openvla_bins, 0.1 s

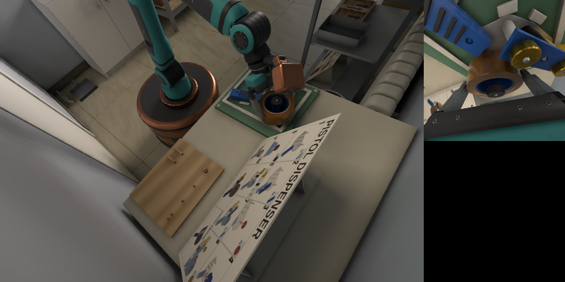R 201 -118 646, 45 75 49, 81 -57 13, 110. Camera 605, -19 -46 -87

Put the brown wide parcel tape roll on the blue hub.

121 116 123 128 128 128 255
